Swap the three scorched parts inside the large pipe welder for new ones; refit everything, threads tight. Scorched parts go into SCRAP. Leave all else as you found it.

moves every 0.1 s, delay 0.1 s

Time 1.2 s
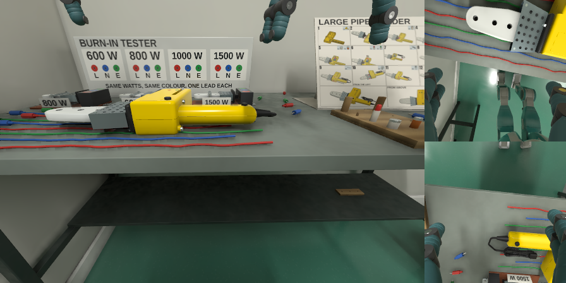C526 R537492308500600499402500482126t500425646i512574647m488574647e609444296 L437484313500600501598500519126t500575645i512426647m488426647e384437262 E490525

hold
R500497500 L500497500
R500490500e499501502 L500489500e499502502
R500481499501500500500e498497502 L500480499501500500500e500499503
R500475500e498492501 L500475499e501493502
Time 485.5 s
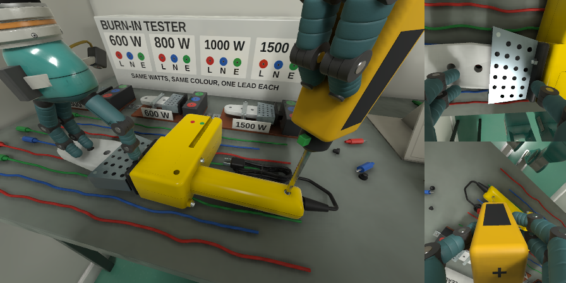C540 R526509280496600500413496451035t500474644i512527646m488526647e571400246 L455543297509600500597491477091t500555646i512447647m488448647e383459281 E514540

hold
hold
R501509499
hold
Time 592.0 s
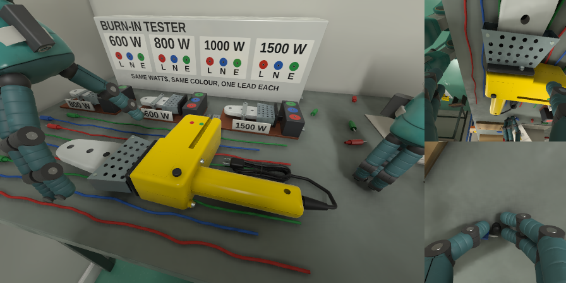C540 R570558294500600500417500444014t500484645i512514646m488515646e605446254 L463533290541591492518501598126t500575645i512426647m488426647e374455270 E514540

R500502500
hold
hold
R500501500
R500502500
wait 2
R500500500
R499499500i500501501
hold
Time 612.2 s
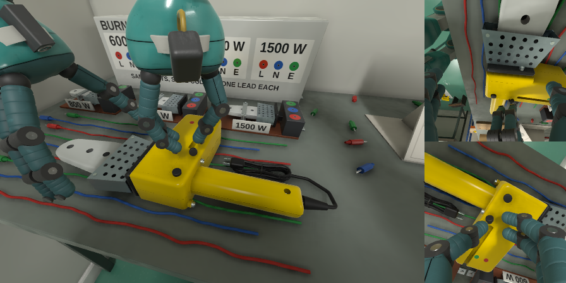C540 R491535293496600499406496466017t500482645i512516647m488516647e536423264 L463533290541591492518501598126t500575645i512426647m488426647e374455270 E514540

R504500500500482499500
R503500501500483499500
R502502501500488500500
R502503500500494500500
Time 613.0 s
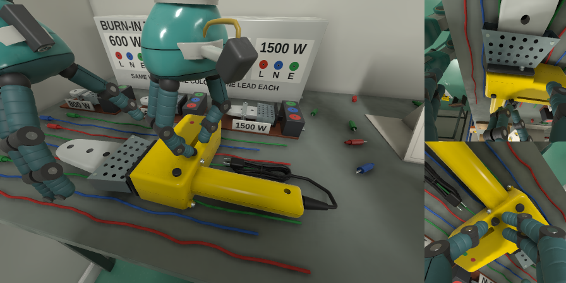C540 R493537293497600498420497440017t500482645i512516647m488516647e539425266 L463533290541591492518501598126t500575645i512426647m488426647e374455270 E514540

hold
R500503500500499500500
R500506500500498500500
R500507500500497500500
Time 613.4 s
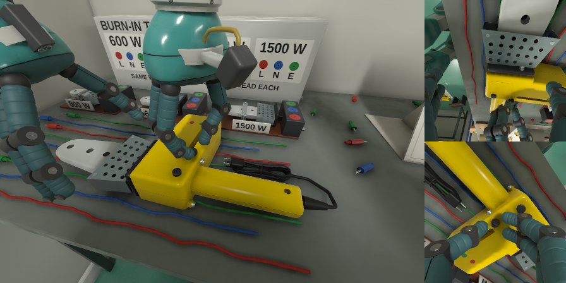C540 R493539293497600498421497438017t500482645i512516647m488516647e539427267 L463533290541591492518501598126t500575645i512426647m488426647e374455270 E514540

R500506499
R501505499500499499500
R501504500
R500503501500499500500
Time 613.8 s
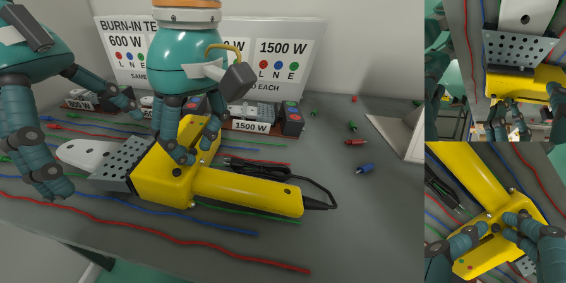C540 R494541293498600498422497437017t500482645i512516647m488516647e538428267 L463533290541591492518501598126t500575645i512426647m488426647e374455270 E514540

R500503500
hold
hold
R499501500
R499500500
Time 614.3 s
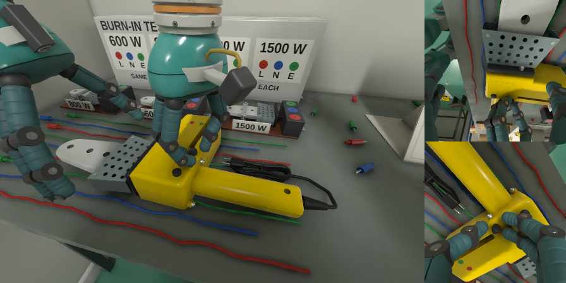C540 R494542293498600498423497437017t500483645i512516647m488516647e538428267 L463533290541591492518501598126t500575645i512426647m488426647e374455270 E514540

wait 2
Rt500504500i500494500m500495500
hold
Rt500505500i500494500m500495500
Rt500505500i500494499m500495500
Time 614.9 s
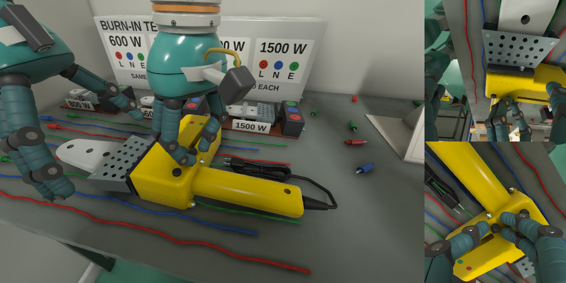C540 R493541293498600498423497437009t500486645i512511647m488512647e538428267 L463533290541591492518501598126t500575645i512426647m488426647e374455270 E514540

Ri500494500m500495500
Rt500500501i500494500m500499500
Rt500502499i500499499m500498499
hold
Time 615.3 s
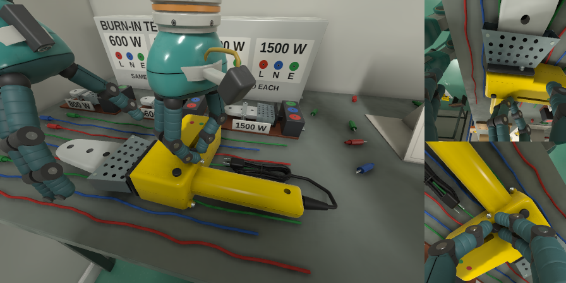C540 R493541293498600498423497437004t500487646i512505647m488511647e538428267 L463533290541591492518501598126t500575645i512426647m488426647e374455270 E514540

Rt500505498i500499499m500495498
Rt500504499
hold
hold
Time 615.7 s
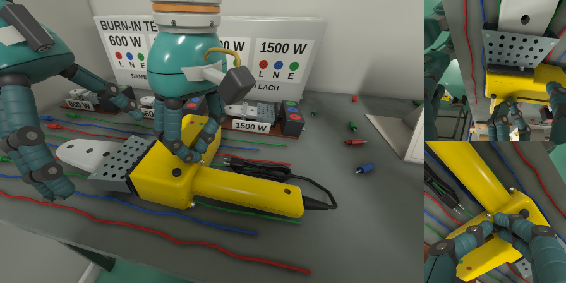C540 R493541293498600498423497437002t500489645i512505646m488511647e538428267 L463533290541591492518501598126t500575645i512426647m488426647e374455270 E514540

hold
R500501500
R500502500
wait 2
R500500499
R500499500500501500500
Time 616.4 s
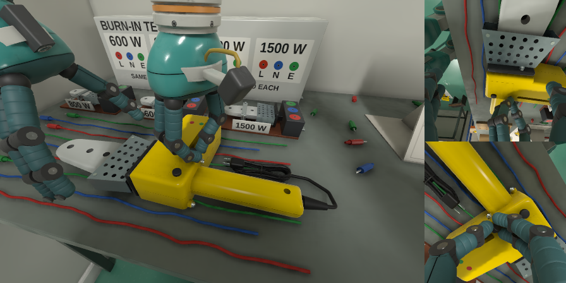C540 R493541293498600498423497437002t500489645i512504646m488511647e538428267 L463533290541591492518501598126t500575645i512426647m488426647e374455270 E514540

R500499500498503500500
R500499501495505499500
R500499501491508498500
R500498501488511498500
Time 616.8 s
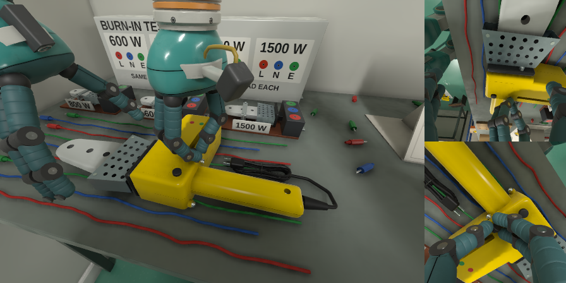C540 R494541293499600491418494443002t500489646i512504646m488511647e539431269 L463533290541591492518501598126t500575645i512426647m488426647e374455270 E514540

R500498501487512498500
R500498501486512499500
R500500501486513500500
R500501501487513500500
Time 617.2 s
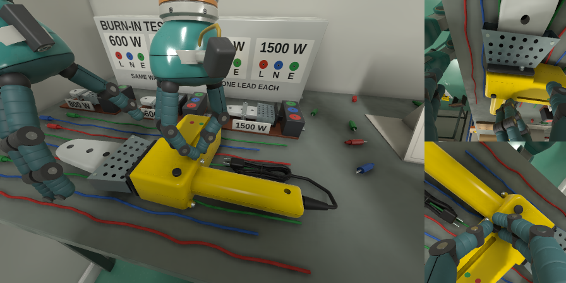C540 R493540293497595470409485462002t500489646i512504646m488511647e541440272 L463533290541591492518501598126t500575645i512426647m488426647e374455270 E514540

R500500501487512500500
R500500501487512501500
R500501501487513502500
R501501501487513503500
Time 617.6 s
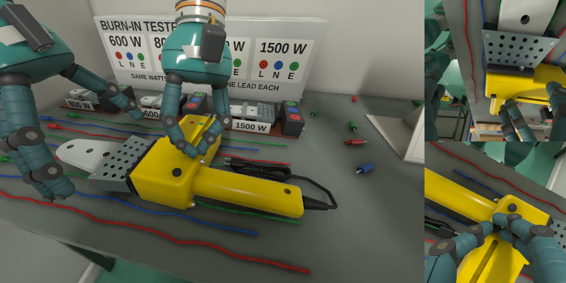C540 R493540293490589455404480481002t500489646i512504646m488511647e543450274 L463533290541591492518501598126t500575645i512426647m488426647e374455270 E514540

R501501501487513503500
R501501501487513504500
R501501500488513505500
R502501500488513505500
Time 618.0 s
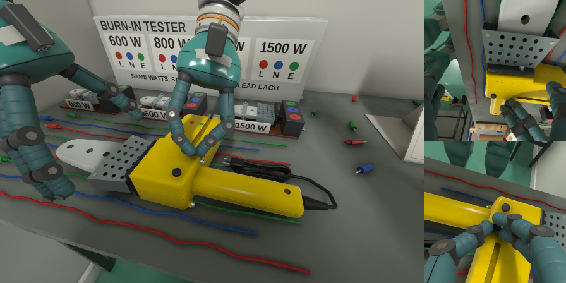C540 R493540293473576441404472508002t500489646i512504646m488511647e548459275 L463533290541591492518501598126t500575645i512426647m488426647e374455270 E514540

R502502500488512506500
R501502500489512507500
R501501500489513507500
R502502499489513507500
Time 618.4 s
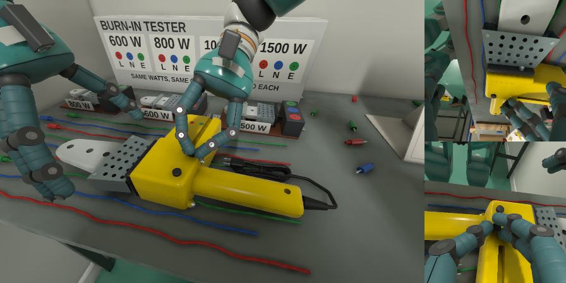C540 R493540293457563436410467528002t500489646i512504646m488511647e554467275 L463533290541591492518501598126t500575645i512426647m488426647e374455270 E514540

R502502499490512508500
R501501499492510507500
R501501500495507505500
R500501500497504503500
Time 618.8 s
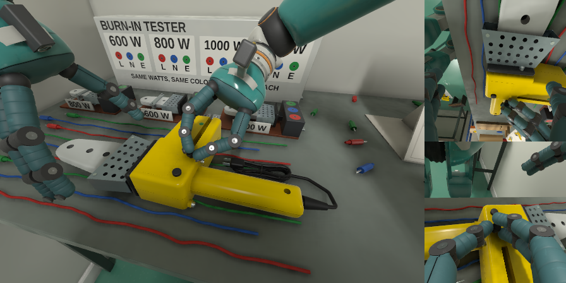C540 R493540293439548437421464549002t500489646i512504646m488511647e561473274 L463533290541591492518501598126t500575645i512426647m488426647e374455270 E514540

hold
hold
R500501500498500501500
R501502500496500503500
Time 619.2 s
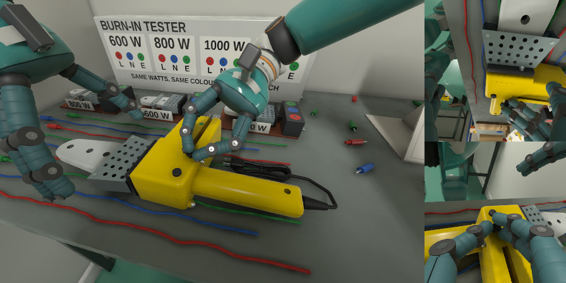C540 R493541293438546437422464551002t500489646i512504646m488511647e561475274 L463533290541591492518501598126t500575645i512426647m488426647e374455270 E514540

R501502500494500504500
R501502501494500504500
hold
R500501500
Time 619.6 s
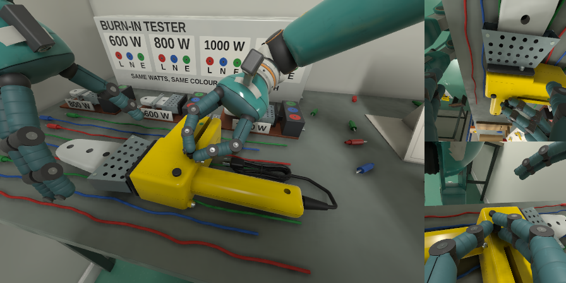C540 R494541293435538434424464554002t500489646i512504646m488511647e558481273 L463533290541591492518501598126t500575645i512426647m488426647e374455270 E514540

R500501500
R500502500
hold
hold
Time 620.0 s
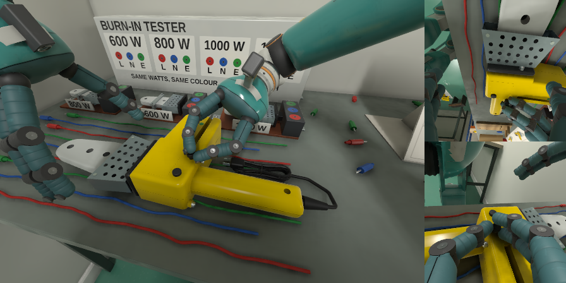C540 R494541293435538434424463553002t500489646i512504646m488511647e558481273 L463533290541591492518501598126t500575645i512426647m488426647e374455270 E514540

R500502500
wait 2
Rt500502499m500498499
Rt500499500m500499500
Rt500498500i500502500m500502500
Rt500497500i500503500m500503500
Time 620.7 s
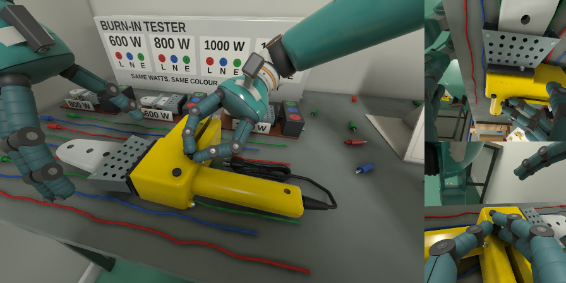C540 R494542293435538434424463553003t500488646i512504646m488511647e558482273 L463533290541591492518501598126t500575645i512426647m488426647e374455270 E514540

Rt500496500i500505500m500505500
Rt500494499i500510500m500508500
Rt500496500i500509501
Rt500498500i500508501m500507500
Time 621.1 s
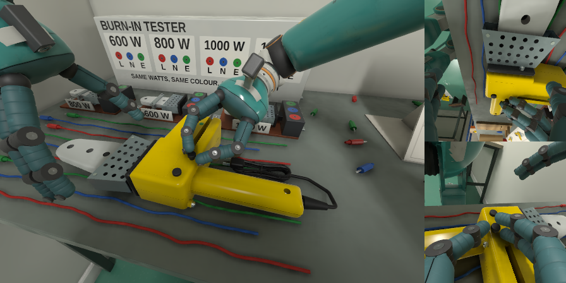C540 R494542293435538434424463553014t500483645i512511646m488516646e558482273 L463533290541591492518501598126t500575645i512426647m488426647e374455270 E514540

Rm500501500
Rm500498500
hold
hold
R500499500
